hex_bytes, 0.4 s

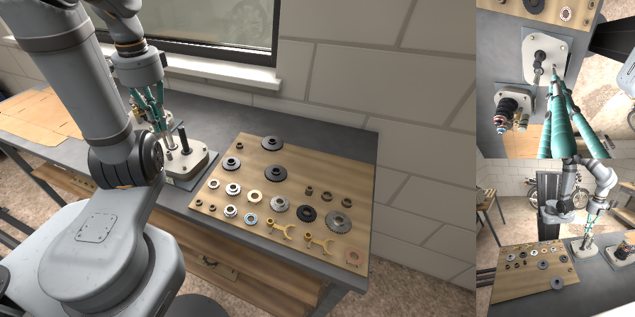R -233 379 520, 1 100 -1, 46 -1 -89, 8. Base. Camera 557, -3 70 71, 100 4 0

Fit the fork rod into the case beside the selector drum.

7E97F784B800800800FFF800800800
